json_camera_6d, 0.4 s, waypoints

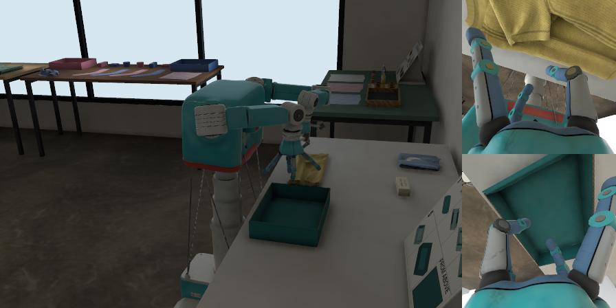R 207 66 1597, 3 94 35, 7 35 -93, 40, tips 0 -27 123, 96 0 108, 0 26 123, -93 0 111. L 282 -32 2003, -16 89 43, 73 40 -55, 33, tips 0 23 123, 90 0 113, 0 -23 123, -96 0 108. Base. Camera 781, -4 -93 -35
{"right": {"position": [0.207, 0.066, 1.597], "rotation": [0.997, -0.058, 0.057, 0.074, 0.347, -0.935], "gripper": 0.040, "thumb": [0.000, -0.027, 0.123], "index": [0.096, 0.000, 0.108], "middle": [0.000, 0.026, 0.123], "ring": [-0.093, 0.000, 0.111]}, "left": {"position": [0.282, -0.032, 2.003], "rotation": [0.665, -0.223, 0.713, 0.729, 0.401, -0.555], "gripper": 0.033, "thumb": [0.000, 0.023, 0.123], "index": [0.090, 0.000, 0.113], "middle": [0.000, -0.023, 0.123], "ring": [-0.096, 0.000, 0.108]}, "base": [0.000, 0.000, 0.000]}

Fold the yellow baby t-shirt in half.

{"right": {"position": [0.206, 0.066, 1.597], "rotation": [0.997, -0.058, 0.057, 0.074, 0.347, -0.935], "gripper": 0.040, "thumb": [0.000, -0.027, 0.123], "index": [0.096, 0.000, 0.109], "middle": [0.000, 0.027, 0.123], "ring": [-0.097, 0.000, 0.108]}, "left": {"position": [0.286, -0.007, 1.932], "rotation": [0.933, -0.099, 0.346, 0.357, 0.389, -0.849], "gripper": 0.034, "thumb": [0.000, 0.023, 0.123], "index": [0.094, 0.000, 0.110], "middle": [0.000, -0.023, 0.123], "ring": [-0.096, 0.000, 0.108]}, "base": [0.000, 0.000, 0.000]}
